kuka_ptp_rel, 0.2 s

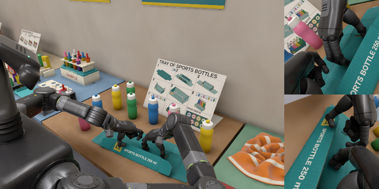R joints 66 35 -63 90 93 -71 -46, 483 -83 16, 1 1 -100, -1 100 1, 72, tips 20 0 124, 23 88 125, 6 86 124, -10 42 57, -22 41 52. L joints 79 35 -89 120 34 -66 65, 454 19 36, 13 -7 -99, -86 48 -15, 33, tips 16 -14 108, 15 -81 110, 6 -44 74, -10 -40 66, -21 -39 60. Torso joints 242. Base. Camera -103 -510 699, 68 56 -48, 61 -79 -4

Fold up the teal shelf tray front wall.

R: PTP_REL {A1 0.02, A2 -0.08, A3 0.00, A4 -0.20, A5 0.04, A6 -0.04, A7 -0.11}
R: GRIP(56.7)
L: PTP_REL {A1 -0.22, A2 -0.02, A3 -0.05, A4 -0.52, A5 -0.09, A6 0.45, A7 -0.25}
L: GRIP(32.6)
